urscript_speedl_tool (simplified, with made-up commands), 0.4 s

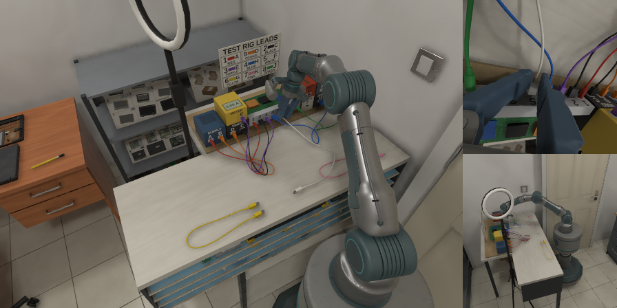R 167 809 962, -24 97 -11, -87 -26 -41, 14. Base. Camera 873, -4 73 68, 100 6 0

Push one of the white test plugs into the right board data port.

speedl(in_tool([0.011, 0.000, 0.001, 0.00, 0.00, 0.00]), a=5)
rq_move(233)
set_base([0.000, 0.000, 0.000])
